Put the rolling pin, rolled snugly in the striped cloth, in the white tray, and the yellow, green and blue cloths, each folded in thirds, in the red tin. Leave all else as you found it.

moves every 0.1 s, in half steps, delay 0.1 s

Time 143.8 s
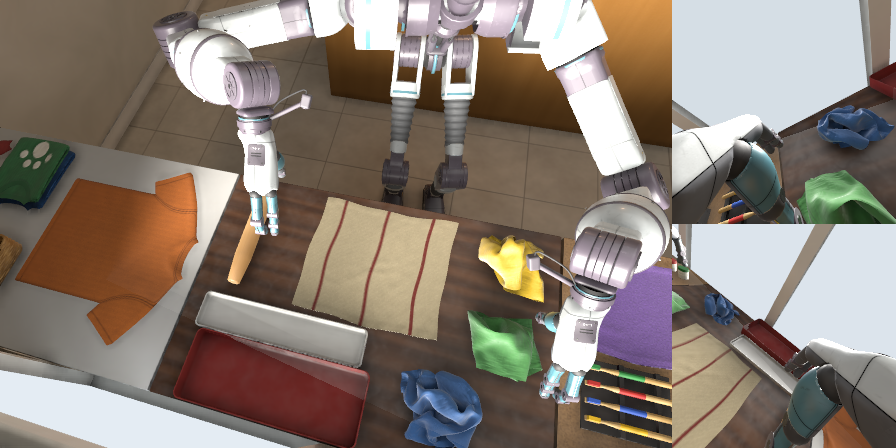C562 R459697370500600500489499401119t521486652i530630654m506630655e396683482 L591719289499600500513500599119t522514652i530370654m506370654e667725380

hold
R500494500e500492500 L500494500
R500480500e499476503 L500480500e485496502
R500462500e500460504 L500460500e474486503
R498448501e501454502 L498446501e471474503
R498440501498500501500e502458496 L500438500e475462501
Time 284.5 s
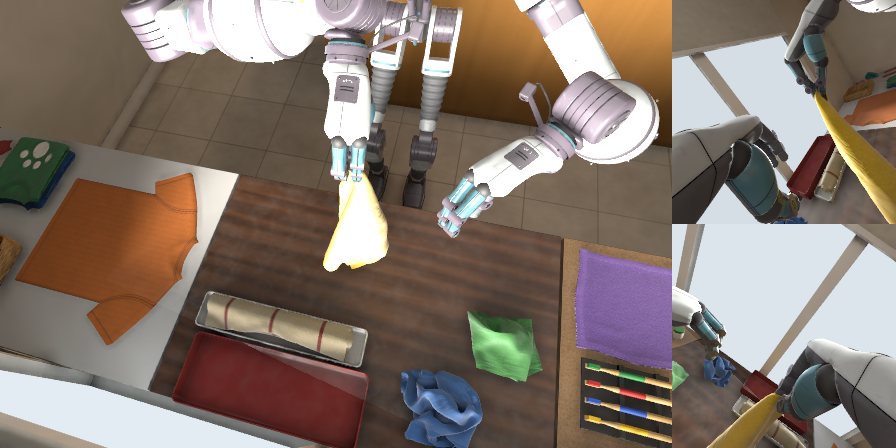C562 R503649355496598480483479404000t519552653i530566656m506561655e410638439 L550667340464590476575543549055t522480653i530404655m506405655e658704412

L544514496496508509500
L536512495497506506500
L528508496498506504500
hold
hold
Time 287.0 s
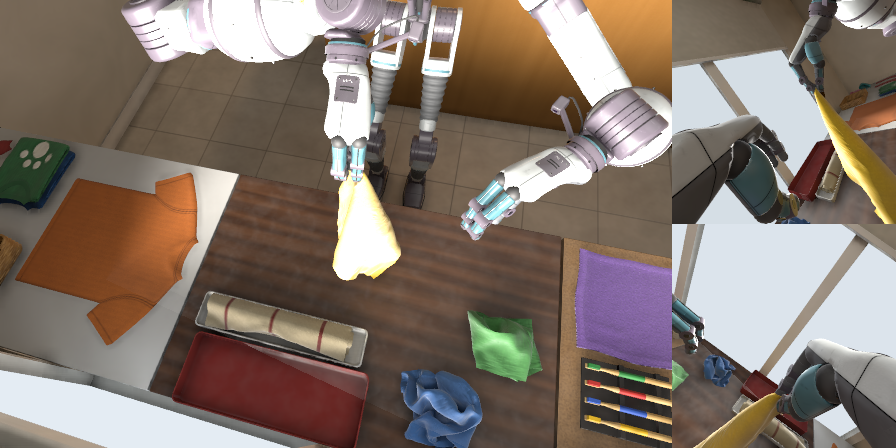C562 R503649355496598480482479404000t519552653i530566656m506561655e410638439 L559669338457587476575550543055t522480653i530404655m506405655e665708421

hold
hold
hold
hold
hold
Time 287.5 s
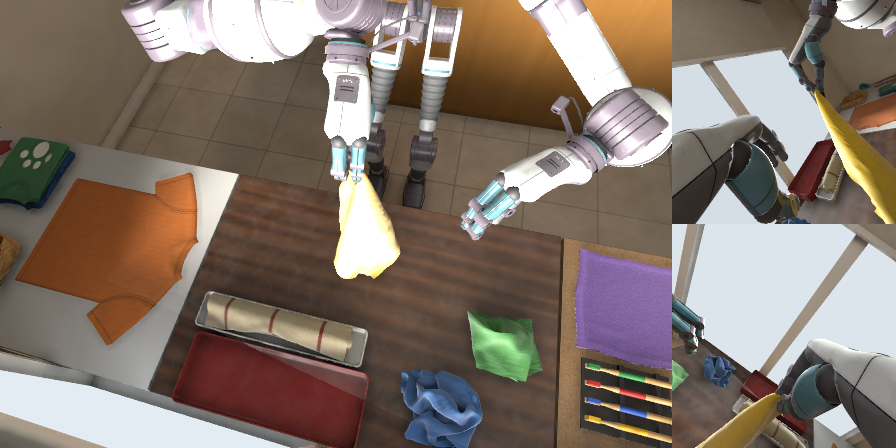C562 R503649355496598480482479404000t519552653i530566656m506561655e410638439 L559669338457587476575550543055t522480653i530404655m506405655e665708421

hold
hold
hold
hold
hold
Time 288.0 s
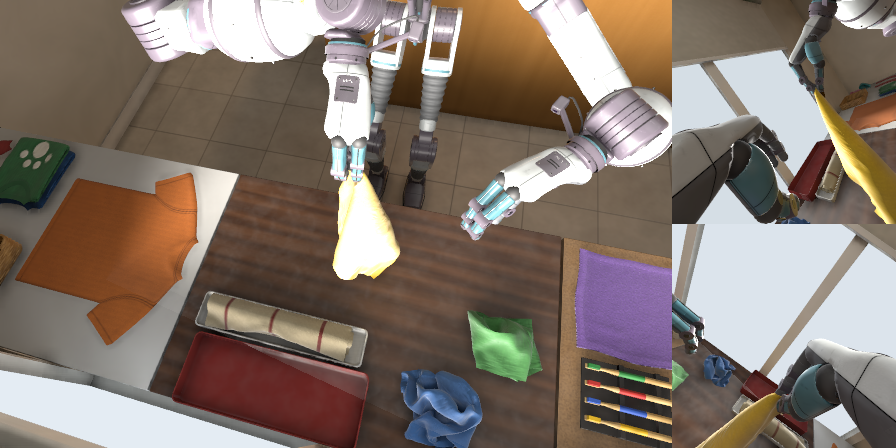C562 R503649355496598480482479404000t519552653i530566656m506561655e410638439 L559669338457587476575550543055t522480653i530404655m506405655e665708421

hold
hold
hold
hold
hold
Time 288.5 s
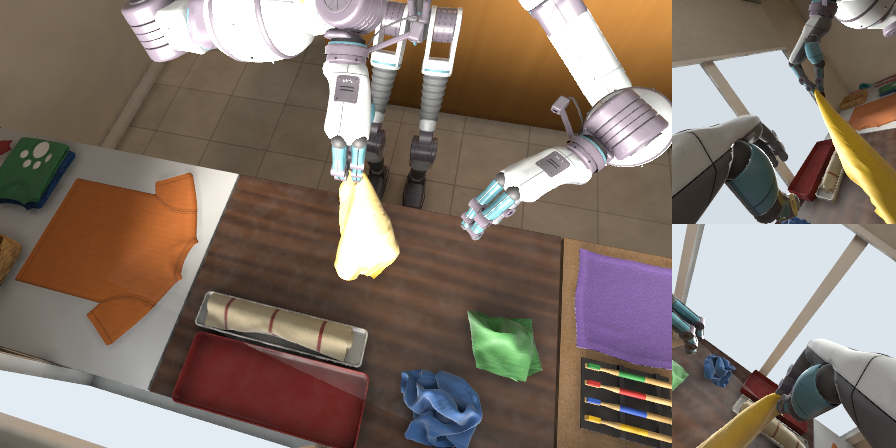C562 R503649355496598480482479404000t519552653i530566656m506561655e410638439 L559669338457587476575550543055t522480653i530404655m506405655e665708421

hold
hold
hold
R500500500500492500500 L499508498506500503500
R500498500500484500500 L495516496512498509500
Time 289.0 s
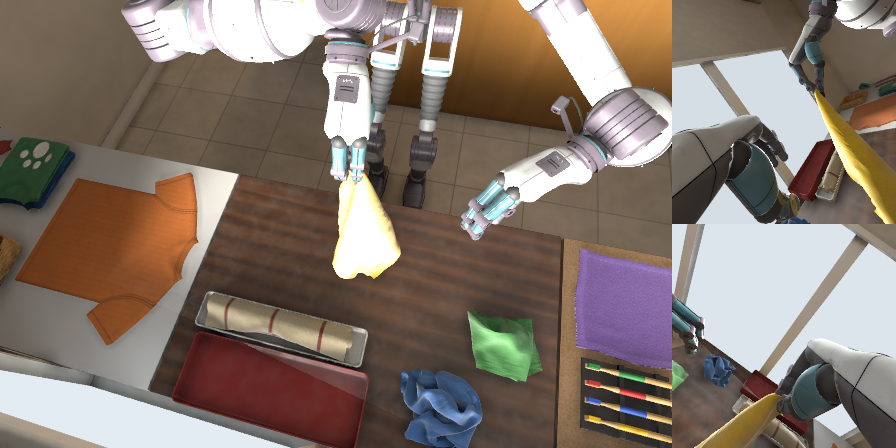C562 R503649355496598480483479404000t519552653i530566656m506561655e410638439 L559669338456587476575550543055t522480653i530404655m506405655e665708421

R497498499500478500500 L494522494519498512500
R498498501500476500500e480504521 L492524493521500513500
R500498500500472500500 L492524493524500514500
R500498500502468499500 L492528493526498517500
R497498499502466499500 L492532493527498519500
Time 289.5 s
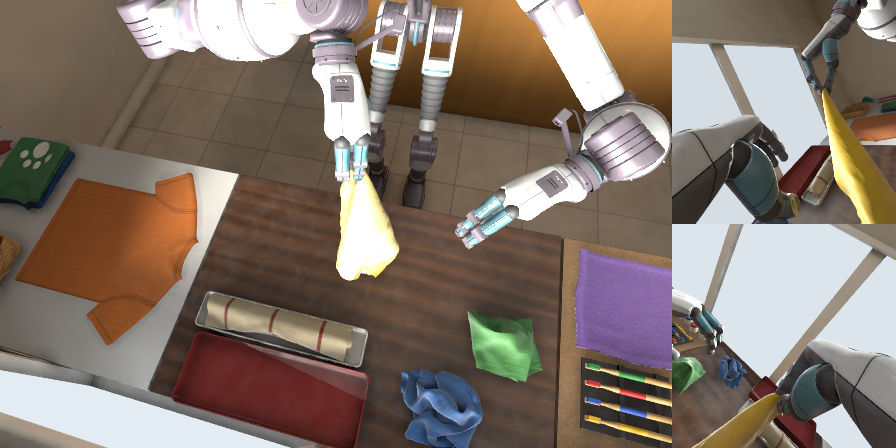C562 R503648355500598480506480402000t519552653i530566656m506561655e405640444 L556675338446584493569549554055t522480653i530404655m506405655e662713422

R497498499502466499500 L491536492530498520500
R497498499499464498500 L488536491532498519500
R499498498499460498500 L488536491533498520500e471534510
R497500499502460499500 L488540491533498520500e470538513
R497498499502460499500e489510513 L486542492534498522500
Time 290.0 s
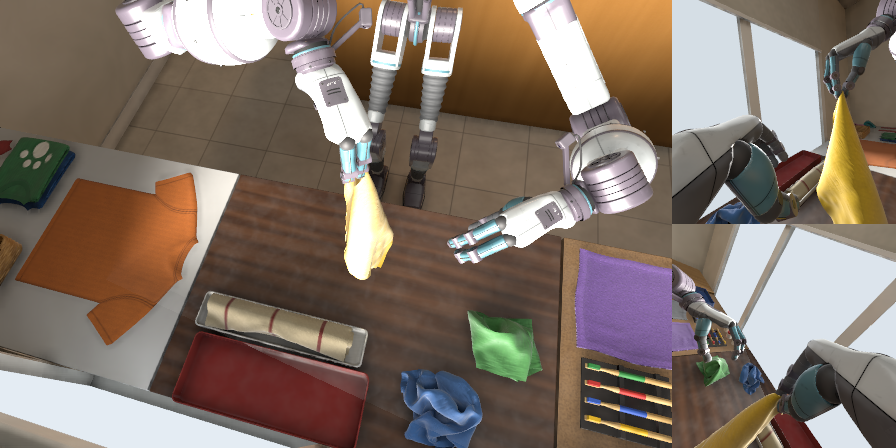C562 R503648355506598481537480409000t519552653i530566656m506561655e401645449 L553684337432572514560544567055t522480653i530404655m506405655e655721425

R499496498502458499500 L488540491535498521500
R499496498502458499500 L489542493535498521500
R499498498502458499500 L487544494535498521500
R499498498502458499500 L487544494534498522500
R500498500500458500500 L486542492534498522500
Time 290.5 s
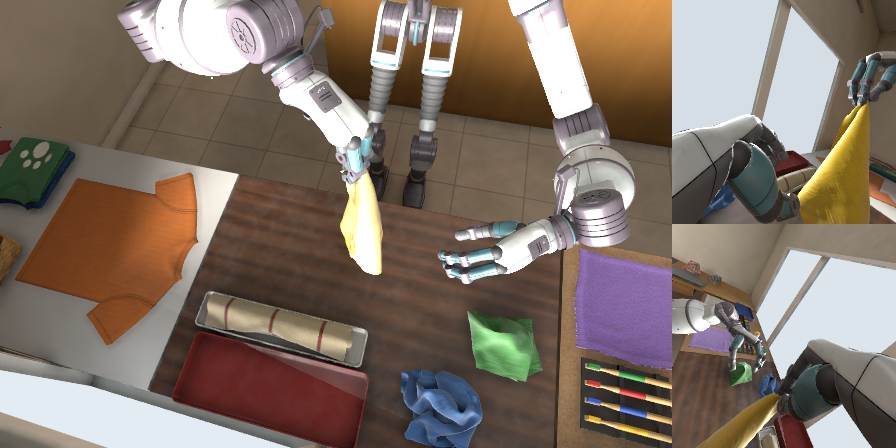C562 R503647355512598486567481428000t519552653i530566656m506561655e401648449 L549693335420551532551531580055t522480653i530404655m506405655e648729429

R500498500500460500500 L487540494533496520500
R499500498502462499500e513508486 L487538494533496520500
R499498498503464501500 L488540495532498519500
R501496497501464502500 L488538495530498520500
R502498499501466502500 L489536497529498518500
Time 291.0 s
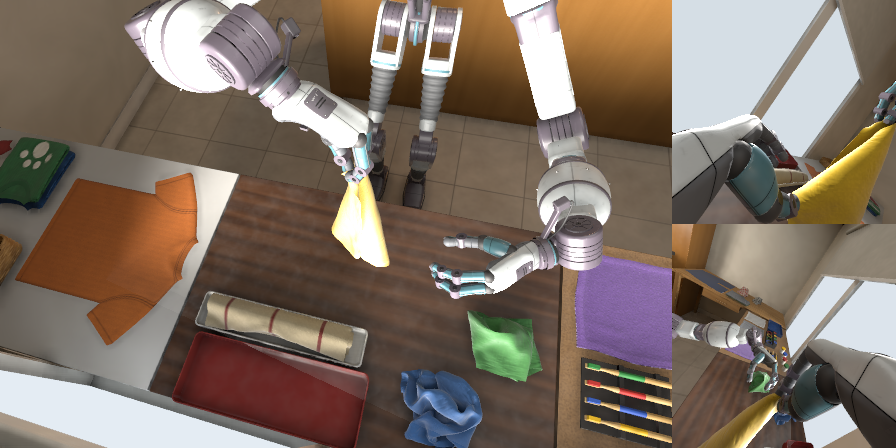C562 R503647355515598491587482454000t519552653i530566655m506561655e405650445 L546702334412526541546516587055t522480653i530404655m506405655e641736434

R499500498502468499500 L489534497525498516500
R499498498502472499500 L489528497522498515500
R499498498500476500500 L489526497521498513500
R500500500501478502500 L492524498519500512500
R500500500501482502500 L495520499515500510500
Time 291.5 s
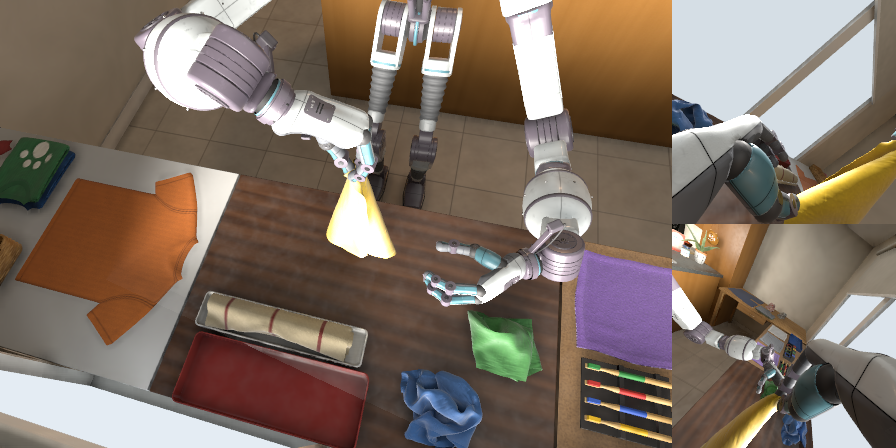C562 R503647355517598495595482476000t519552653i530566655m506561655e410652440 L543708334410506543544504590055t522480653i530404655m506405655e636741438

R502500499503484501500 L495516499513498506500
R502498499 L497508499507498505500
R500498500500496500500
hold
hold
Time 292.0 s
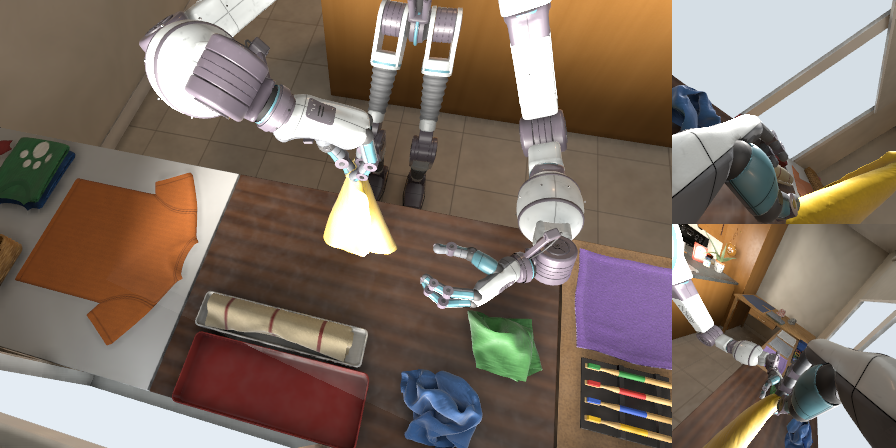C562 R503646355517598497597482483000t519552653i530566655m506562655e412652437 L543710333410500543543500590055t522480653i530404655m506405655e634743439

hold
hold
hold
hold
hold
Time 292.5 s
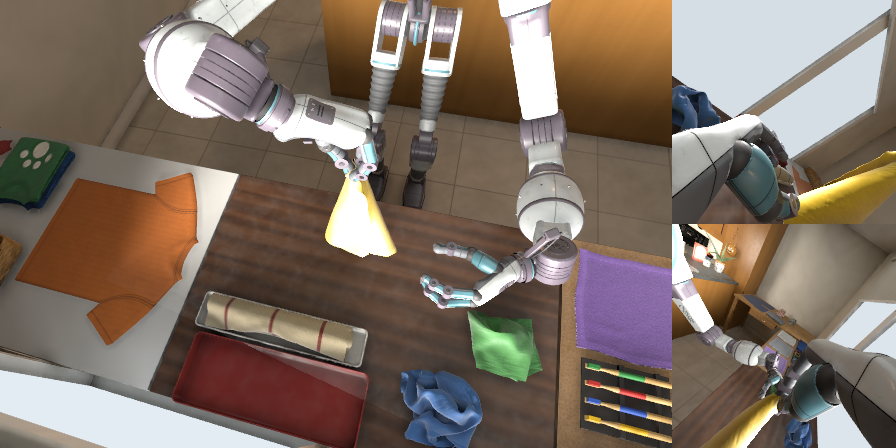C562 R503646355517598497597482482000t519552653i530566655m506561655e412652437 L543710333410500543543500590055t522480653i530404655m506405655e634743439

hold
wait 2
R500500500499492503500 L500502500
R500500500498486504500 L500504500
R503500501497478506500 L500508500
R503500501497476506500e520484479 L500508500
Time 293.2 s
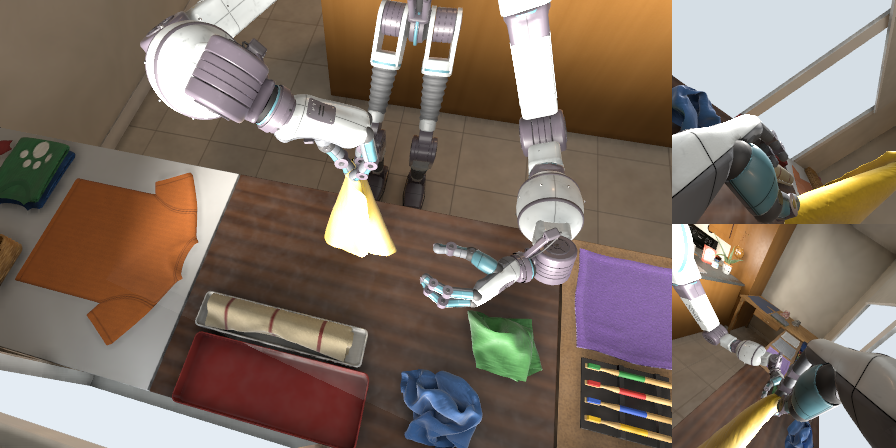C562 R503646355516599497598484489000t518552653i530566655m506561655e413652436 L543711333410500543543500590055t522480653i530404655m506405655e634743439

R502500499498472508500 L500510500
R500498500496470509500 L500510500
R503500501496466509500 L500510500
R503500501496464509500 L500510500
R504500500496462509500 L500512500
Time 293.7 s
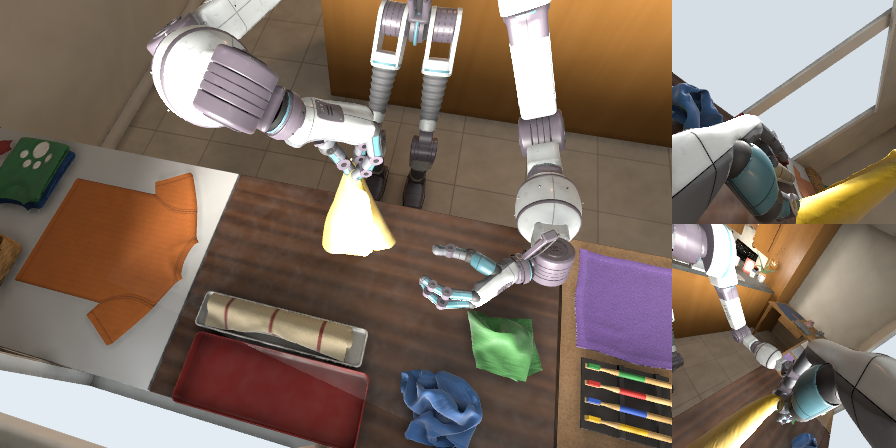C562 R503647355509600497598491518000t518552653i530566655m506562655e421648429 L543713333410500543543500590055t522480653i530404655m506405655e633744440

R502498499495462512500 L500512500
R503500501495462512500e533472477 L502512499
R503500501495462512500e525458483 L502512499
R503500501495462512500e519442489 L500512500
R500498500494462510500e513432495 L498512501
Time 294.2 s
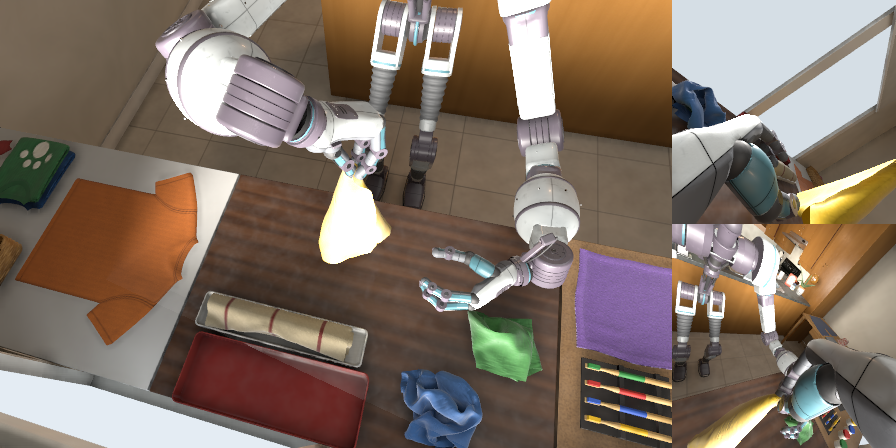C562 R503647355502600495589500547000t518552653i530566655m506562655e427643425 L543716333410500543543500590055t522480653i530404655m506405655e633744441

R501496502494462510500e514436496 L500512500
R501498502494464510500e518446494 L501512502
R503498501496466509500e521450492 L500510500
R503500501496466509500e520446495 L502510499
R500502500496468509500e516450500 L500510500
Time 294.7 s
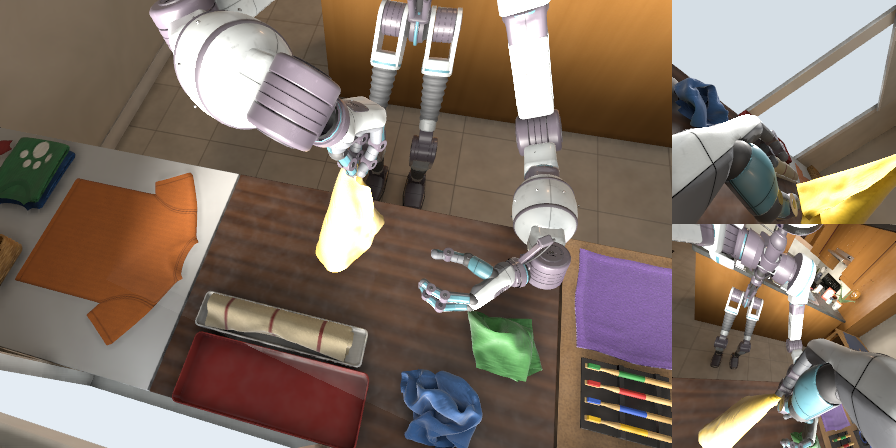C562 R503646355497599490569510572000t518552653i530566655m506562655e431628423 L543719333410500543543500590055t522480653i530404655m506405655e632745441

R501496502496472509500e516448500 L500506500
R501502502498476508500e515456503 L499510503
R501496502497478506500e512456505 L499504498
R500498500496480505500e511462503 L500504500
R500502500498486504500 L500508500
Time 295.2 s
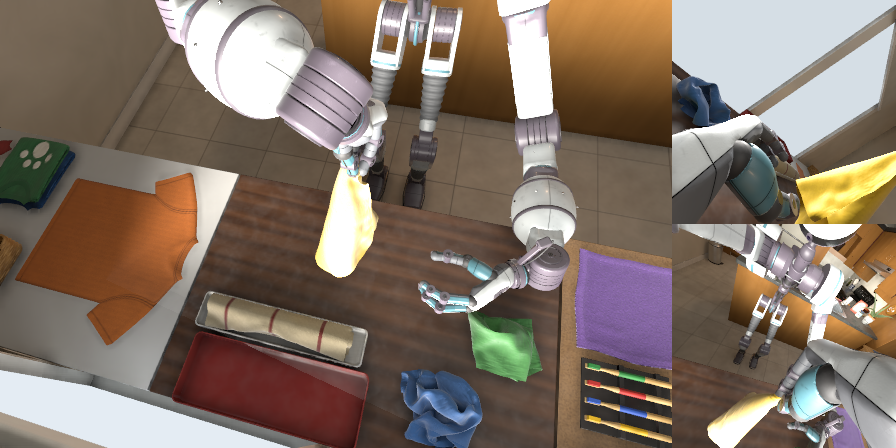C562 R503646355493599486550516585000t518552653i530565655m506562655e435616423 L543721333410500543543500590055t522480653i530404655m506405655e632745442

R500498500499492503500e507482500
hold
hold
hold
hold
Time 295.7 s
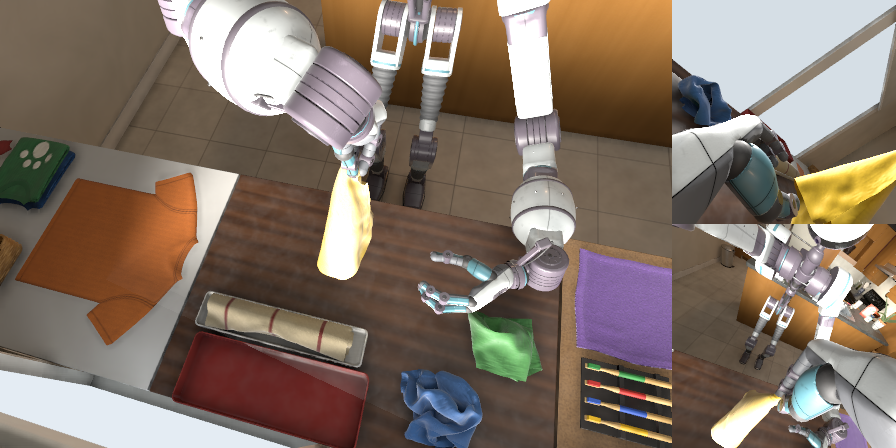C562 R503647355492599485546517587000t518552653i530565655m506562655e436613424 L543721333410500543543500590055t522480653i530404655m506405655e631745442

hold
hold
hold
hold
hold
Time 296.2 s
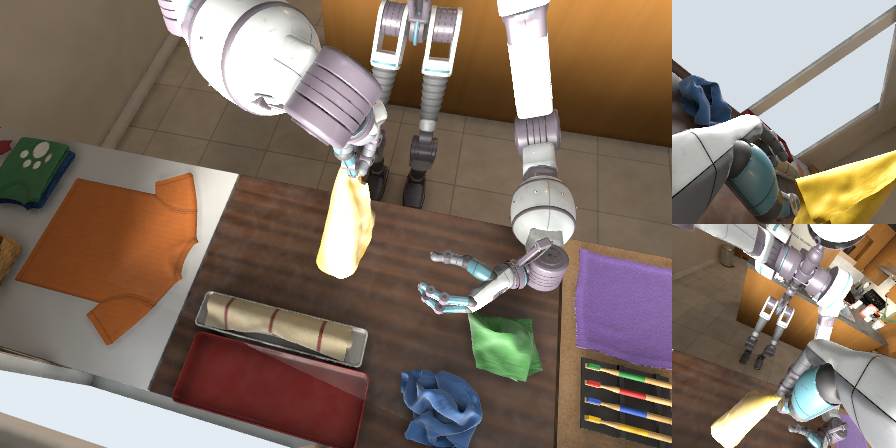C562 R503646355492599485546517587000t518552653i530565655m506562655e436613424 L543721333410500543543500590055t522480653i530404655m506405655e631745442

hold
hold
hold
R500496500501506497500 L498498504501498502500i500502500
R502492499501514497500 L495496507502496503500t500494499i500505499m500502499
R500488500501520495500 L493496508501496506500t500499500i500502500m500502500
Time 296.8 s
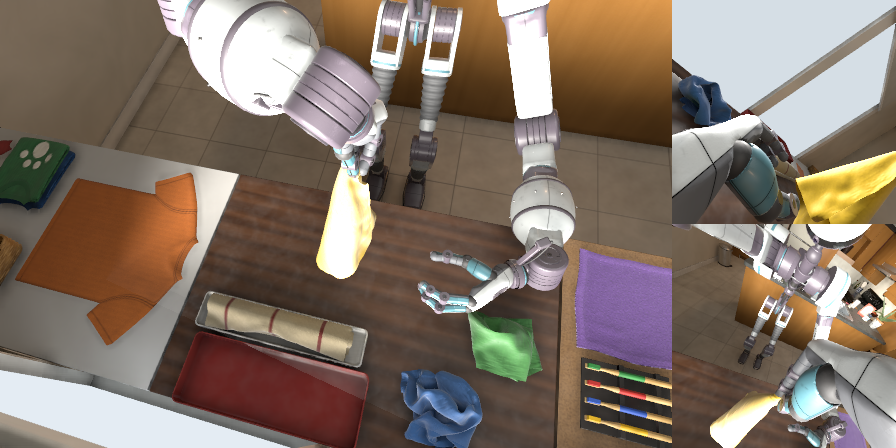C562 R503646355493599485548516586000t518552653i530565655m506562655e436613424 L542721334409499542542500591054t522479653i530405655m506405655e631745442

R500488500503524494500 L492496509501494506500t500497500i500503500m500502500
R499486498503528494500 L493498511502494508500t500501500i500499500
R499486498503530494500e482496513 L491496512502492508500
R501482497502532492500e480494514 L489492513502492508500t500501500
R502482499503532489500e477496516 L488494516503492510500
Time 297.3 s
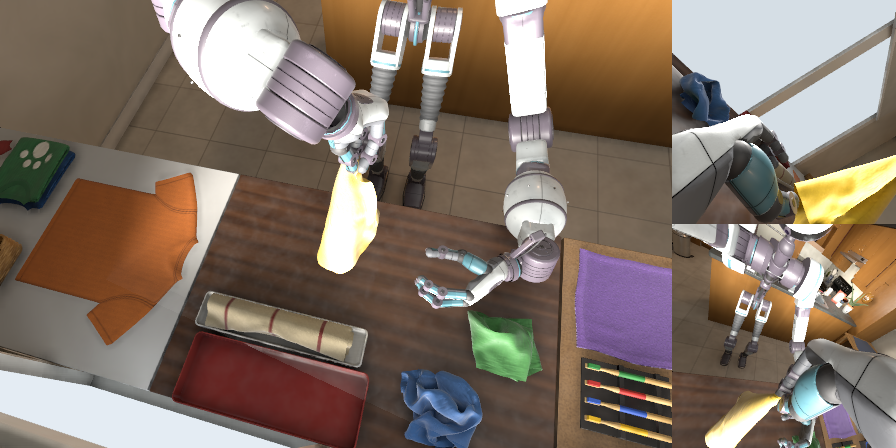C562 R504642355495599490569511571000t519552653i530566655m506561655e432613427 L540720336407492536536501593050t522477653i530407655m506407654e629750449

R500480500503534489500 L488492516503492510500
R499480498504536491500 L489494513502490511500
R499482498506538490500 L488494516502490511500
R501482497505538488500 L488496516503490512500
R502480499503538489500e467496526 L487494517504490511500
